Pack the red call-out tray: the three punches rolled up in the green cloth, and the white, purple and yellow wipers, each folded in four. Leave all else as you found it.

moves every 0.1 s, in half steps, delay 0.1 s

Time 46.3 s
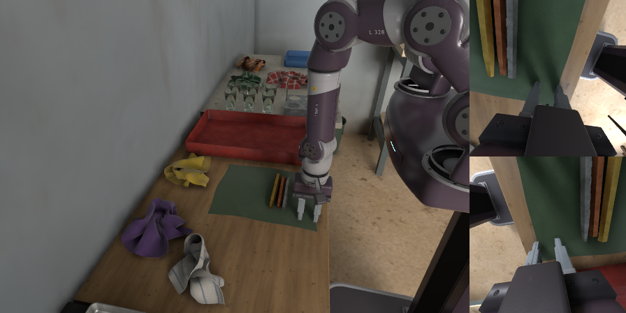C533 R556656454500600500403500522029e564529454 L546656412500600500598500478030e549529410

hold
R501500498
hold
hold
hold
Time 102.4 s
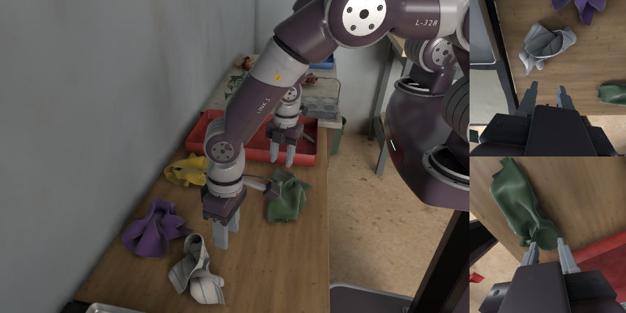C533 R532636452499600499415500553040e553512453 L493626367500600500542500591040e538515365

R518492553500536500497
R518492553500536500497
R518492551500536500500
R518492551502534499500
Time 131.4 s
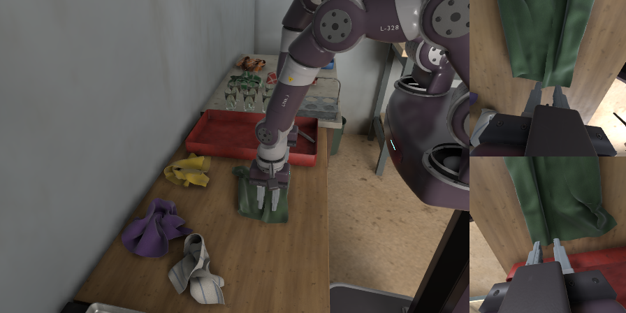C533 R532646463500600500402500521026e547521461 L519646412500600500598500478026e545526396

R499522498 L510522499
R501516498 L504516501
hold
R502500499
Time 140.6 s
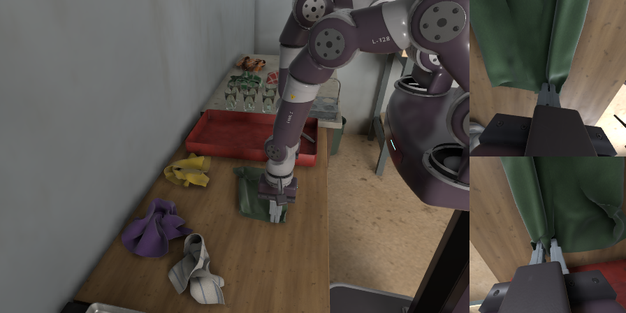C533 R534655462499600500403499522015e544529461 L524656411500600500598500478002e544533398

R502498499500500500500
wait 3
R500500500500500500514
R500500500500500500511
R502498499
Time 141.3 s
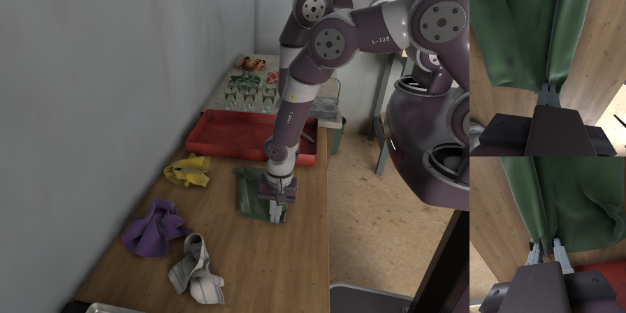C533 R533656462499600500403499522029e544529461 L524656411500600500598500478002e544533398

hold
hold
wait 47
R502494499
R502488499
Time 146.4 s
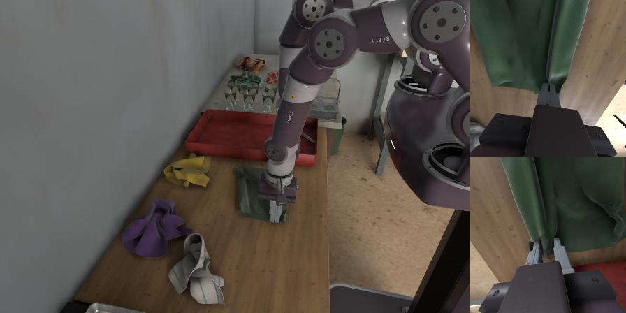C533 R534655462499600500403499522026e544529461 L524656411500600499598500478002e544533398

R501478498501502498500
R501470498501504498503
R501470498499508498503
R501474496500516500500
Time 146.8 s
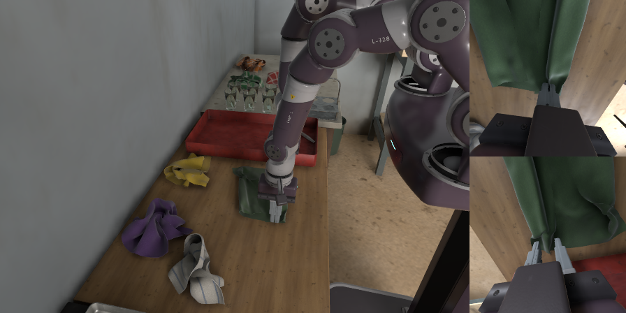C533 R534651461500600500403500524029e545525460 L524656411500600499598500478002e544533398

R498484494500524500500
R498492492500530500500
R499496490500534500500
R499496490500536500500
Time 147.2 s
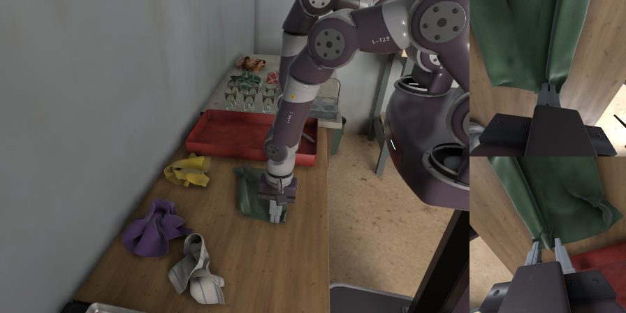C533 R533648460500600500409500542029e546522460 L524656411500600499598500478002e544533398

R498498492500536500500
R498498492500536500500
R498498492500536500500
R497496490500536500500
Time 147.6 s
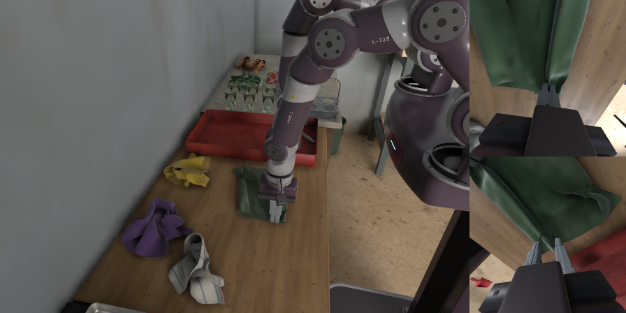C533 R533648459501600500424500565029e546522458 L524656411500600499598500478002e544533398

R499498490500536500500
R500498492500536500500
R498498492500536500500
R498498492500536500500
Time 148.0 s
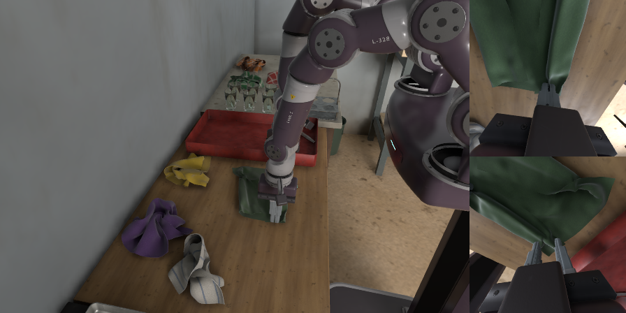C533 R532647457501600500445500583029e546522457 L524656411500600500598500478002e544533398

R500500494500536500500
R500502494500534500500
R500504494500534500500
R501506496500536500500
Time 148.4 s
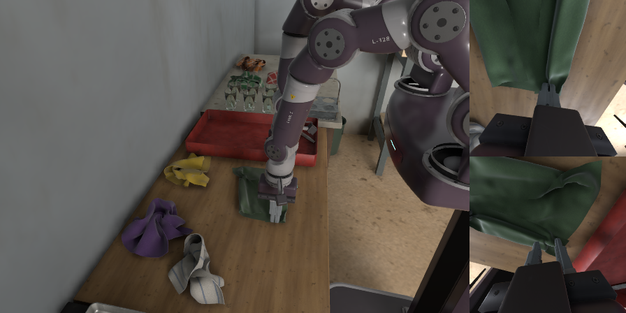C533 R532648456501600500469500595029e546522455 L524656411500600500598500478002e544533398

R501506496500536500500
R501506496500536500500
R501504496501536502500
R501504496501534502500
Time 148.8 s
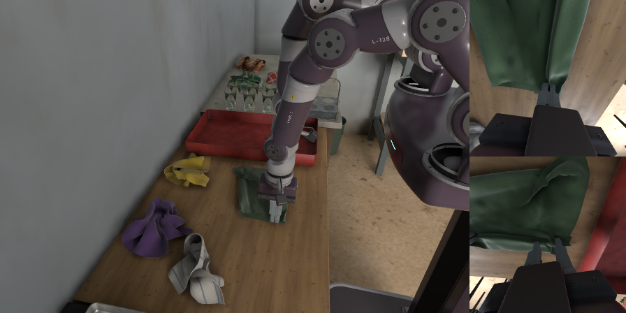C533 R531649455501600500496500600029e546524455 L524656411500600499598500478002e544533398

R501504498500532500500
R501504498500526500500
R499502498500518500500
R499500498500512500500
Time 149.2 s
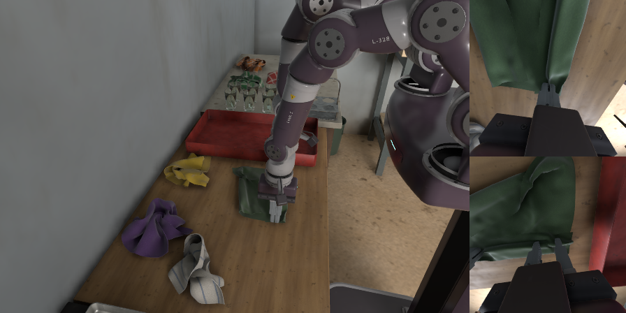C533 R531650454501600500518499598029e545525454 L524656411500600500598500478002e544533398

R501500498
R504500499500502500500
R502498499
hold
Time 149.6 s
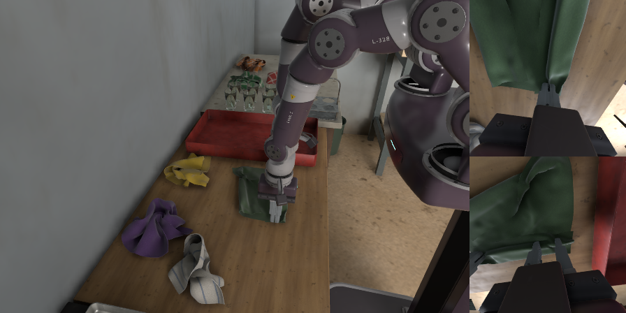C533 R531651454501600500522499598029e545525454 L524656411500600500598500478002e544533398

R501498498
R502498491
R502498483
R501496481501500502500
R501496481
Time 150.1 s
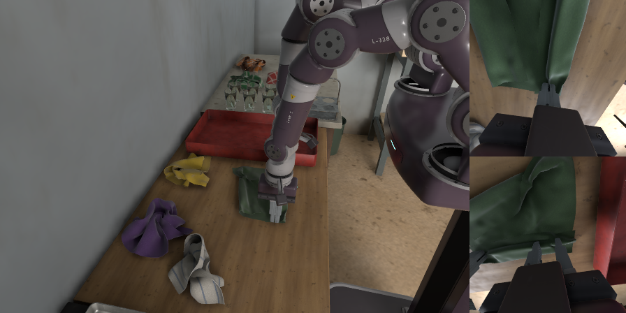C533 R531651453501600500522499598029e545525453 L524656411500600499598500478002e544533398

R502502485
R502508491
R501508496
hold
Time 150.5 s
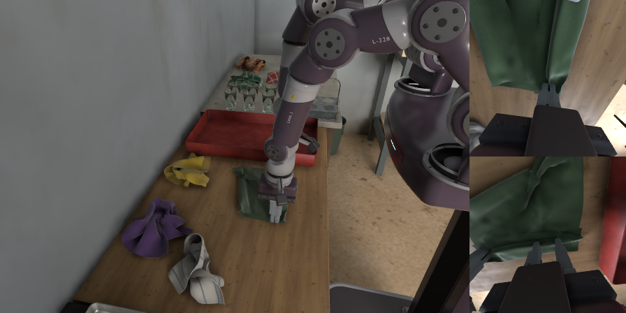C533 R531651450500600501522499598029e545526450 L524656411499600500598500478002e544533398

R502498499498500501497
hold
hold
hold
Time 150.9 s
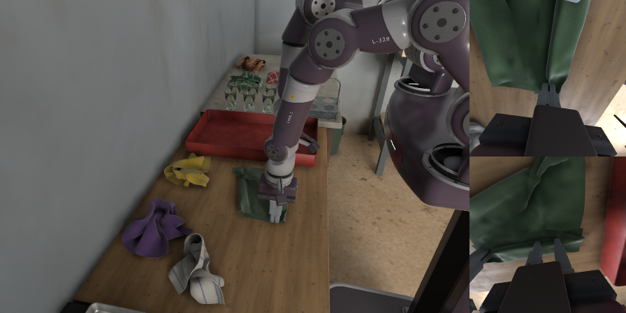C533 R531652450500600500522500598026e545526450 L524656411500600500598500478002e544533398

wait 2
R502502499500500500503
R500504500
R500504500
R502504499500500500497
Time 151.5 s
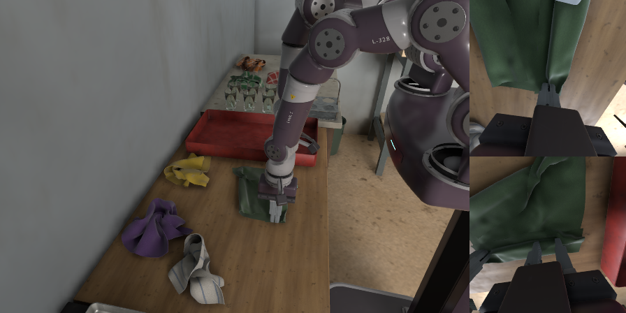C533 R531652450500600500522500598029e545526450 L524656411500600500598500478002e544533398

R502504499
hold
hold
hold
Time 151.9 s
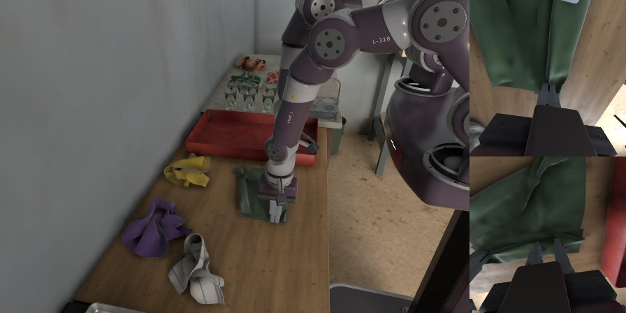C533 R531652450500600500522500598027e545527451 L524656411499600500598500478002e544533398

hold
R501506498500500500497
R501504498500500500497
R502504499500500500497
hold
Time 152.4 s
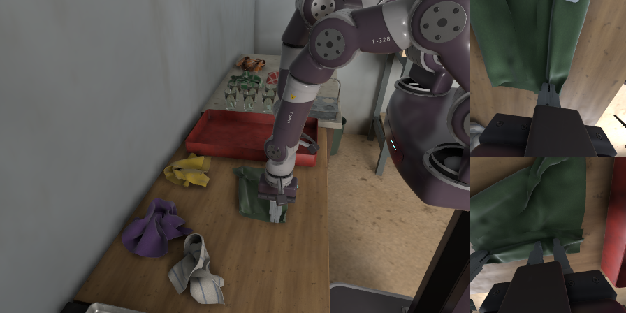C533 R531652450500600500522500598021e545527450 L524656411499600500598500478002e544533398

R502504499500500500497
hold
R502504499500500500497
hold
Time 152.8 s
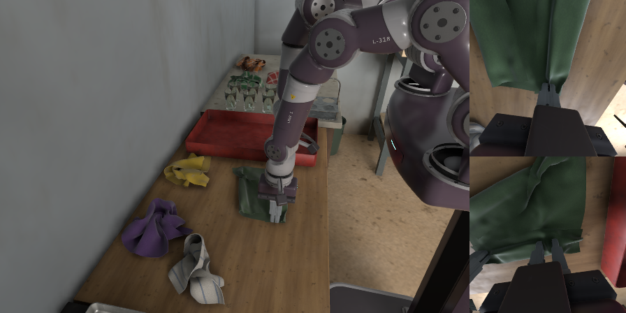C533 R531652450500600500522500598016e545527450 L524656411499600500598500478002e544533398

R502504499500500500497
hold
hold
hold
R502504499500500500493
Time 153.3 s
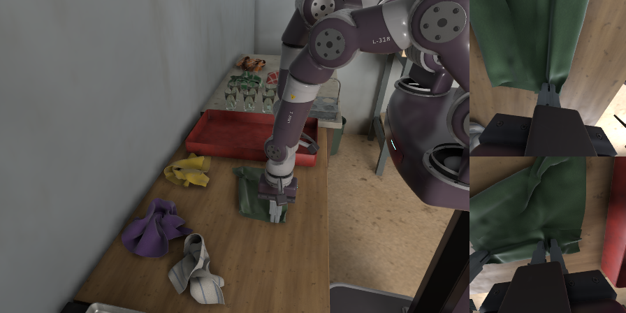C533 R531652449500600500522500598014e545527450 L524656411499600500598500478002e544533398

hold
L503502497
hold
hold
hold
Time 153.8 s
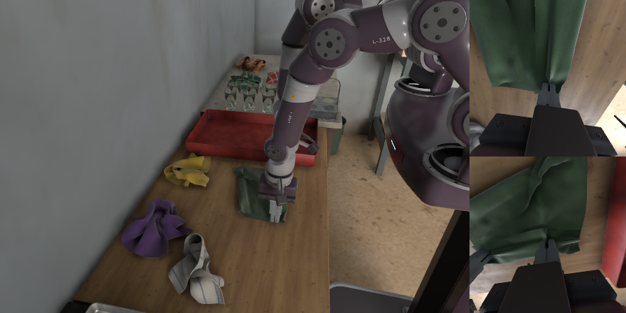C533 R531652449500600500522500598005e545527450 L524656411499600500598501478002e544533398

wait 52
L503498497
R504500501 L503494497
R506496500 L505488497499500498500
R508490500 L507480496
